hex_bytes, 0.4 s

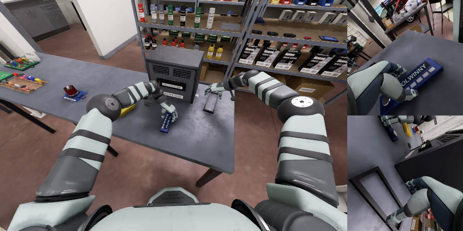R 252 508 553, 7 97 25, -92 -4 39, 81, tips 12 -8 104, 18 88 105, 3 88 105, -10 88 102. L -32 551 399, -8 97 -25, -96 -1 28, 39, tips 13 -12 105, 18 -64 105, 3 -64 105, -10 -64 102. Base. Camera 571, 0 79 61, 100 0 0

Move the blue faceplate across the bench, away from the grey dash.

8008008008008008000008008008008008008008008008008008008008008008008008008007948009758668027148337FE77D8197FE7B280D800800800
